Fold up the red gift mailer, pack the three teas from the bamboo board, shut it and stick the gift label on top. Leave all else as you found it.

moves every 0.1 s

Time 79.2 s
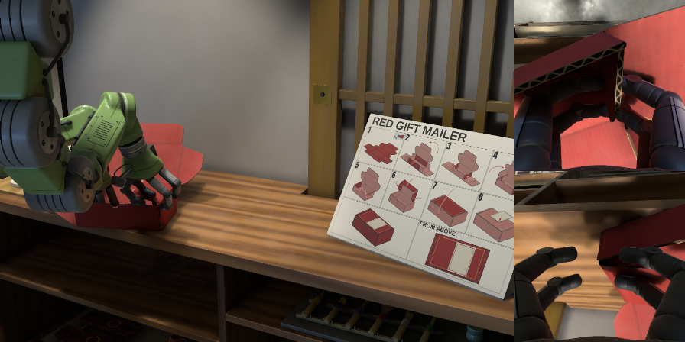C518 R442627579526593527415509551040t518471630i518526624m482524627r482472630e418583488 L398642601495598517415487550000t519511631i518497628m482497628r482507629e346585539

R516532502508499493500t500512496i500486500m500485496r500518493 Li500518486r500480486
R517534501506500493500t500511496i500486501m500485495r500515494
R517535500505501493500t500509497i500487503m500488496r500511496
R517536499504501493500t500508498i500488506m500490498r500508498
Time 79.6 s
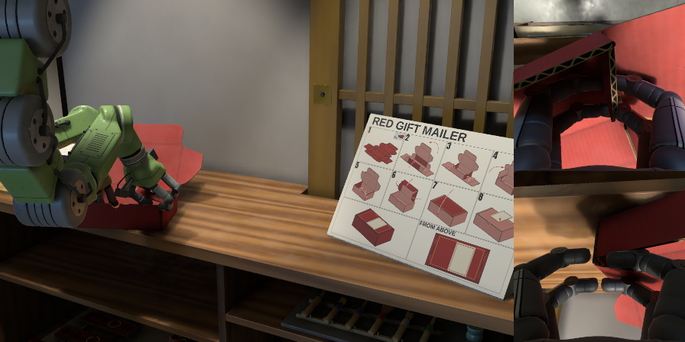C518 R444628582528586542414503551011t518485625i518512614m482508621r482492622e418586481 L398641600495598517414487550000t519511631i518496628m482497628r482507629e346585539

R516537499502501493500t500506499i500492510m500495501r500506500
R514536499502501494500t500491506i500515519m500516509r500487508 Lt500487492i500518487
R504503504499500501500t500494506i500515523m500514511r500491507 L503503503
R503503504498500501500i500517526m500516512 L504503503499500501500
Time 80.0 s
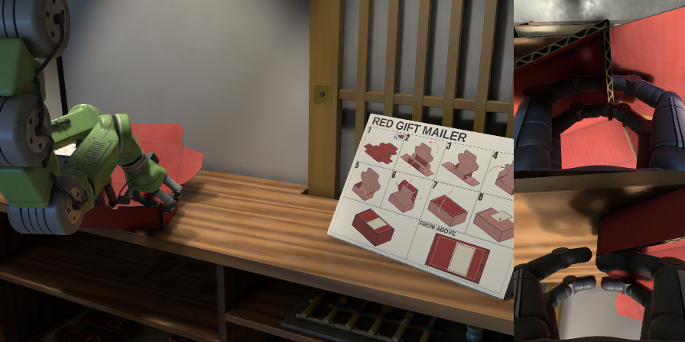C518 R445628582528584547414501550007t518483629i518506615m482513627r482486629e417587479 L398641600495598517415487550000t519511630i518496628m482497628r482507629e346585539

Ri500518521m500511507r500498502 Lt499488493i500519486
Ri500513513m500508504
R500507496m500505503
Ri500503502m500503503
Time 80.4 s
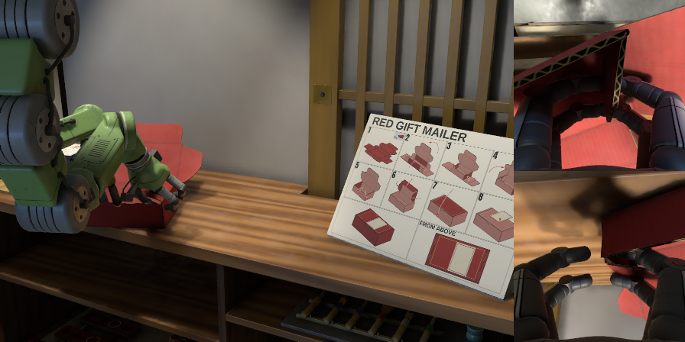C518 R446628584529583549414501550024t518484630i518524637m482521632r482483630e417587478 L400642601494598517415487550000t518511630i518496628m482497628r482507629e346585539

Ri500500499m500501502
Ri500497498m500500502
Ri500496497m500499502
Rt500498500i500497496m500500501r500499500
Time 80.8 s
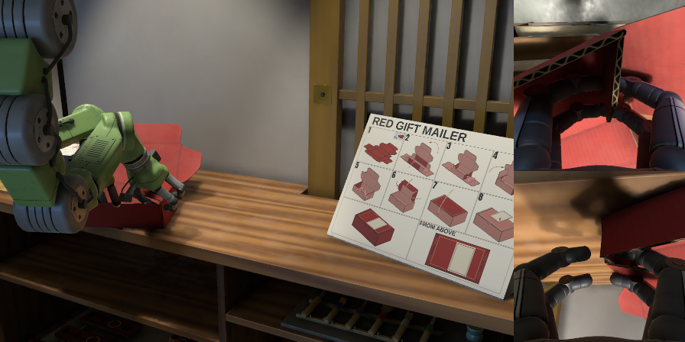C518 R446628584529582549414501550022t518484630i518522635m482520632r482483630e417587478 L399641601494598517415487550000t518511631i518496628m482497628r482507629e346585539

R501506497i500498496
R501505497 Lt501488494i499519485
R501504496i500499497m500500501r500499500 L499501501
R500503495m500499500 L499501502
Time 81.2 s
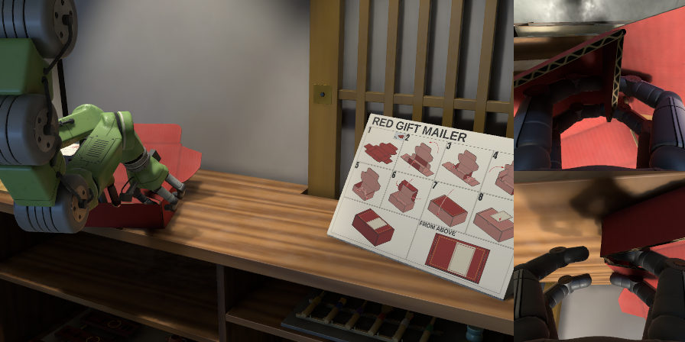C518 R446628584529582548414501551022t518482630i518520631m482520632r482482631e417587478 L399641601494598516415487550000t519511631i518496628m482497628r482507629e346585539

R500503493498500500500i500498498 L500501503
R500503492m500499499 L500501505
R499503491 L500501506i499519484
R499503491 L501501507
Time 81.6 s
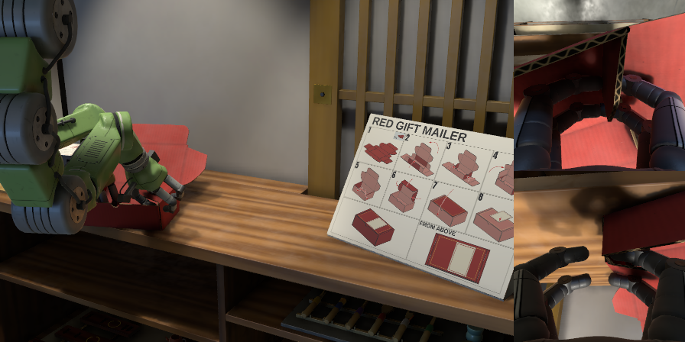C518 R445628582529583548414501551021t518482630i518519630m482518631r482482631e417587476 L399641603494598516415487550000t519511631i518496628m482497628r482507629e347585540

R499503491i500498500 L502501507
R498503491m500501500 L502501507
R498503491 L502501507
R498503491 L503501507
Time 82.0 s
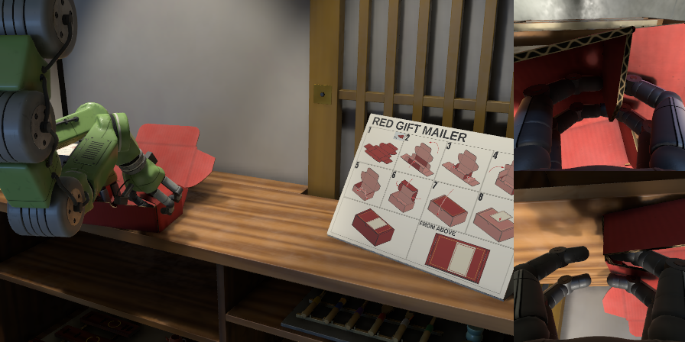C518 R444628579529583548414501551021t518482630i518519630m482516630r482482631e417586473 L400641606494598516415487550000t519511631i518497628m482497628r482507629e349584542

R498503491m500503501 L503501507
R498503492i500497500 L503501507
R498503492m500504502 L503501508
R497503492m500505502r500499500 L504501508
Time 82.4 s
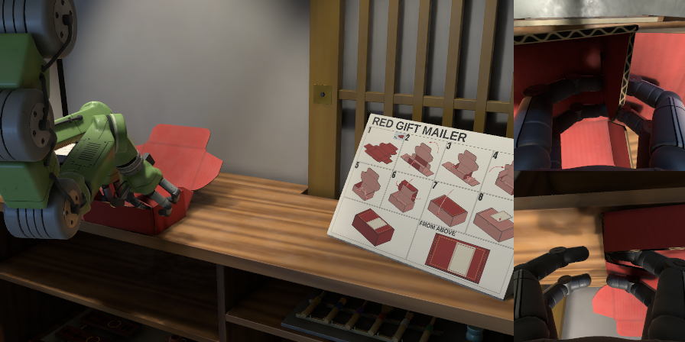C518 R443628576529583548414501551021t518482630i518519631m482516630r482482631e416586471 L401641609494598516415487551000t519511631i518496628m482497628r482507629e351584545

R498499495497499502500t500495500i500502499m500511502r500495500 L503501506
R499492501494499507500t500498500i500500499m500509502r500498500
R502488505492499511500t500495500i500504499m500512501r500495500
R505487504492498513500i500504499m500509501r500497500
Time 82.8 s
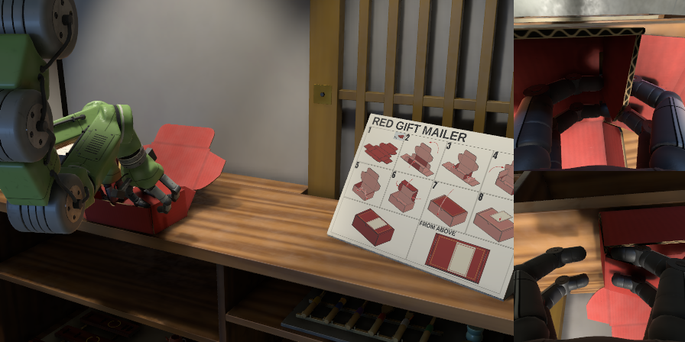C518 R443625576521588542414497551027t518479631i518521631m482523630r482479631e417585475 L402641611494598516415487551000t519511631i518497628m482497628r482507629e352583546

R511489500492498516500t500495500i500506499m500511501r500495500
R519493494492498518500t500496500i500506498m500510501r500496500
R525496490492498518500t500496500i500505499m500509501r500496500
R528499487493498515500t500495500i500505500m500508500r500494500 Lt500488494i499520483
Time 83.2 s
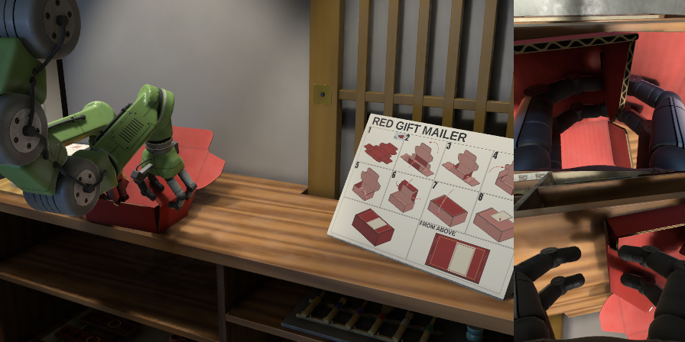C518 R449622574498595532415481549039t518473630i518528630m482534631r482474631e421581485 L402642611494598516415487550000t519511631i518497628m482497628r482507629e352583546

R529500486494498510500m500504500
R529502484496498506500m500498500r500497500
R529504482498499504500m500494500
R529506481499500503500t500502500r500501499
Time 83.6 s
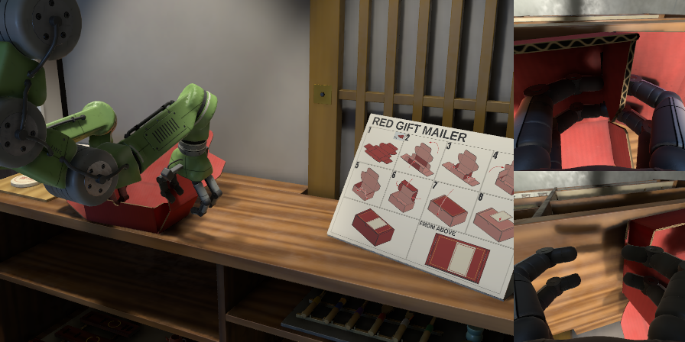C518 R462624568485595526416474548046t518469630i518531630m482535631r482469631e426578490 L402642611494598517415487550000t519511632i518497628m482497628r482507629e351583546

R527510483503500507500t500506500i500495500m500492499r500505499
R523516486507500512500r500505500
R520517488509501515500t500505500m500491499r500505500
R520513489508501514500t500503500i500495500m500495500r500505500
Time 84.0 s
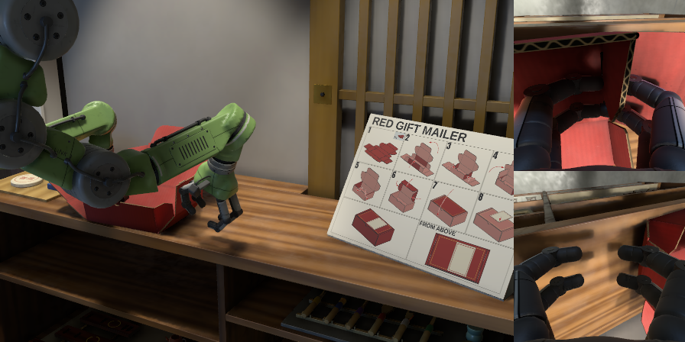C518 R472629562470589534422457545036t518475631i518527630m482527630r482474630e432579490 L402642611494598517415487550000t519511632i518497628m482497628r482507629e351583546

R519496489m500495500r500505500
R516475490498500496500i500496500m500495500r500505500
R506458495493500488500t500502500i500496500
R494448503491500484500t500502500
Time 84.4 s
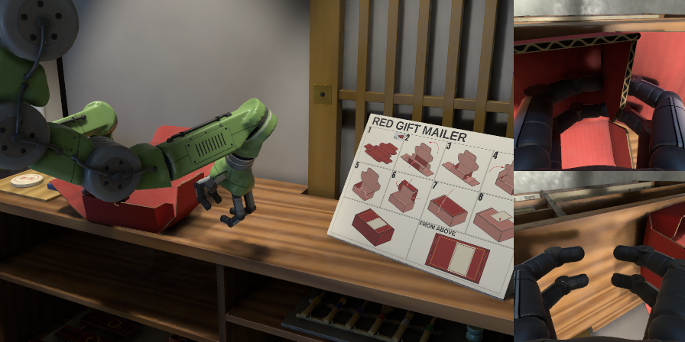C518 R479621558471590533422458546029t518477631i518522630m482521630r482479630e435575491 L402642611494598517415486550000t519511632i518497628m482497628r482507629e351583546

R490458506492500487500t500500499i500497499m500497499r500503499
R493479503496500493500t500505497i500490496m500490496r500510496
Rt500501500i500498500m500498500r500502500
Rt500505499i500493498m500494498r500506498
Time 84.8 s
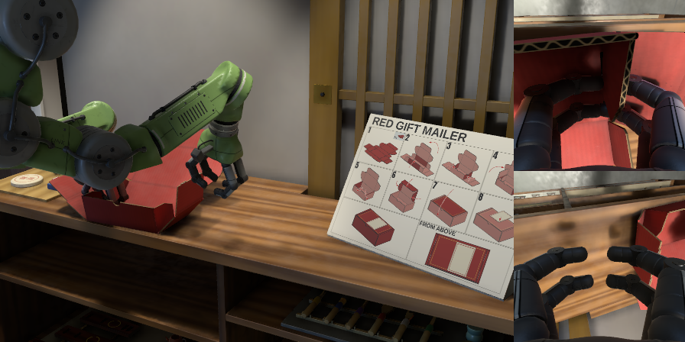C518 R476610559483595527417471548018t518481629i518515628m482514628r482486628e433572492 L402642611494598517415487550000t519511632i518497628m482497628r482507629e351583546

Rt500499502i500505503m500506503r500494503
Rm500505502r500495502
Ri500505502
L498500498 B501500500
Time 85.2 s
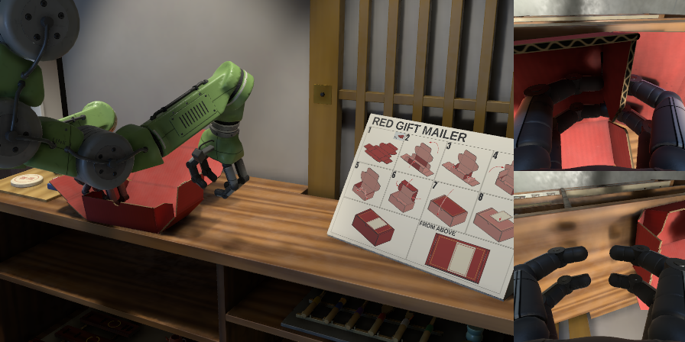C518 R477610559483595527417471548023t518480631i518519631m482519630r482481630e433571492 L402642611494598517415487550000t519511632i518497628m482497628r482507629e351583546

L497500496 B503500500
L496500493t499489495i499520482 B507500500
L495500491 B510500500
L494500490 B513500500
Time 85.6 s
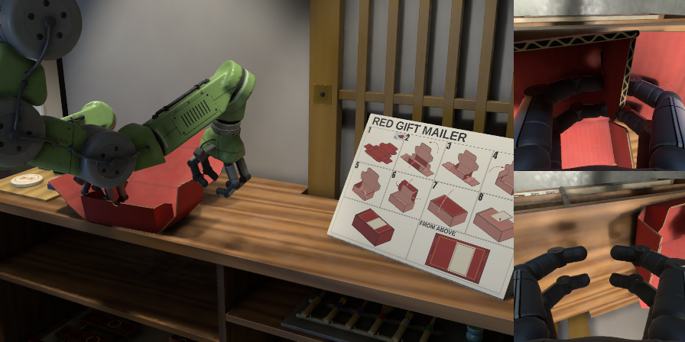C518 R478610561483595527417471548024t518480631i518520631m482519631r482480631e434571494 L402641610494598517415487550000t518511632i518497628m482497628r482507629e351584546

L493501489 B514500500
L493500488 B513500500
L494500489 B511500500
L494500490 B509500500
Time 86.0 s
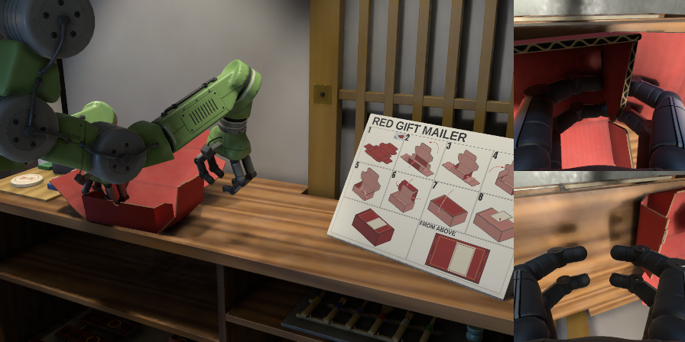C518 R481611567483595527417471548024t518480631i518520631m482519631r482480631e437571499 L402642611494598517415487550000t518511632i518497628m482497628r482507629e350585547

L496500493 B506500500
L498500496
hold
Li499519482
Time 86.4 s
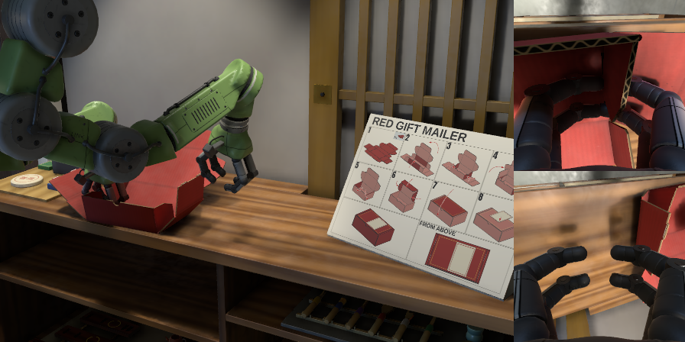C518 R481610568483595527417471548024t518480631i518520631m482519631r482480631e437571500 L402642611494598517415487550000t518512632i518497628m482497628r482507629e350585547

Li499520482
L499500500i499520482
Li499520482
Li499520481
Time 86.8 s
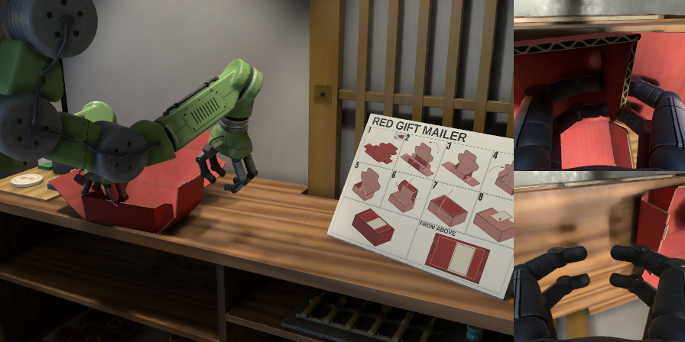C518 R481610568483595527417471548024t518480631i518520631m482519631r482480631e437571500 L402642611494598517415487550000t518512632i518497628m482497628r482507629e350585547

Li498520481
Li498520481
Lt501488494i498520481
R497499501499500500500t500499500i500502500m500502500r500498500 Li498520481
R484493514492497498500t500495500i500505500m500506500r500494500 Li498520481
R469487529484493497500i500505500m500505500r500495500 Li498520481
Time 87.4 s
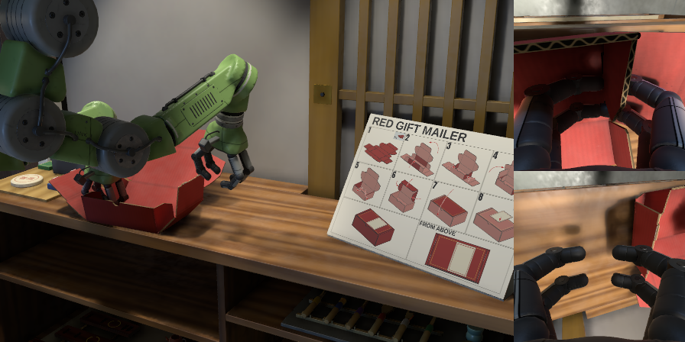C518 R477609572483597519415476548029t518477631i518523631m482523631r482477631e438570502 L402641610494598517415486550000t519512632i518497628m482497628r482507629e350585547

R462486538480492496500 Li498520481
R462488541479492496500 Li498520481
R468496543481494496500 Li498520481
R476506544484497496500 Li498520481
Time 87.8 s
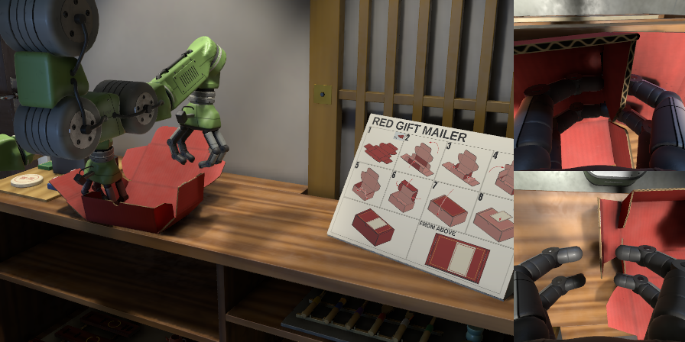C518 R463606589489599488410495543034t518475631i518525631m482525631r482475631e439557523 L402642611494598517415487550000t519512632i518497628m482497628r482507629e350585547

R483514543486499497500 Li498520481
R488518542488500497500 Li498520481
R491520536491500497500 Li498520481
R492523527494500497500 Li498520481
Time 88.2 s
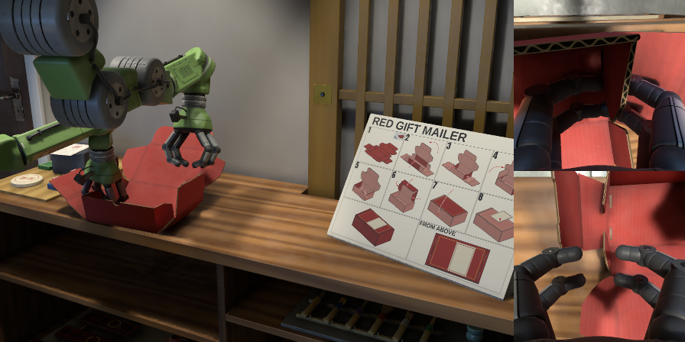C518 R458614606493595469410507542034t518475631i518525631m482525631r482475631e440549548 L402642611494598517415487550000t519512632i518497628m482497628r482507629e350585547

R493525520496500497500t500503500i500498500m500498500r500502500 Li498520481
R495529507498500498500t500504499i500497499m500497499r500503499 Li498520481
R497532495t500502500i500499500m500499500r500501500 Li498520481
R499533488t500502499i500497499m500497499r500503499 Li498520481
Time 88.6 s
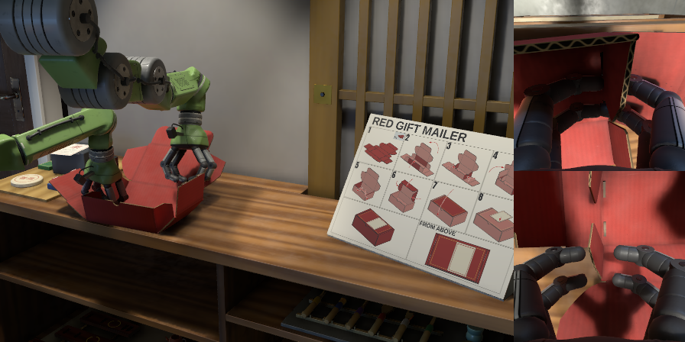C518 R455626608495594465410511542029t518478630i518523630m482523630r482477630e440550556 L402642611494598517415487550000t519512632i518497628m482497628r482507629e350585547

R500529488t500504498i500492497m500493497r500507497 Li498520481
R499518492t500502500i500497500m500497500r500503500 Li498520481
R499507496t500502501i500496501m500496501r500504501 Li498520481
Rt500502502i500497502m500497502r500503502 Li498520481
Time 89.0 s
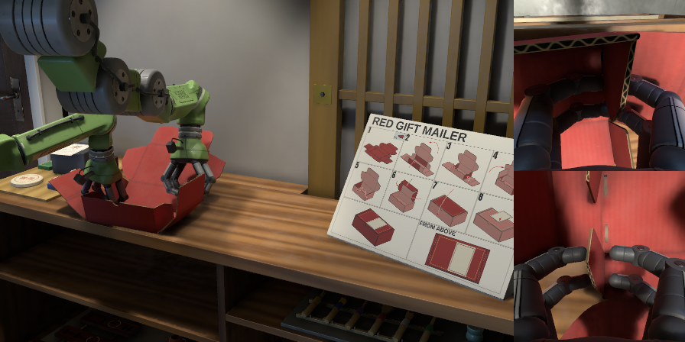C518 R455633605495594466410510542021t518481630i518518630m482518630r482482630e439556554 L402642611494598517415487550000t519512632i518497628m482497628r482507629e350585547

Rt500503501i500496501m500496501r500504501 Li498520481
Rt500504500i500495500m500495500r500505500 Li498520481
Rt500504500i500495500m500495500r500505500 Li498520481
Rt500504500i500495500m500495500r500505500 Li498520481
